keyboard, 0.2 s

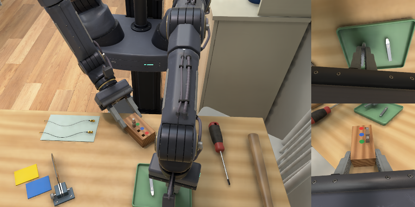R -76 635 551, 57 50 -65, -75 0 -66, 49. L 47 641 328, 3 99 11, -96 0 28, 7. Camera 667, 0 71 70, 100 0 0

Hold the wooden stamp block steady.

R> x10 L> a3 r20 w7 k2 e1 j1 x7
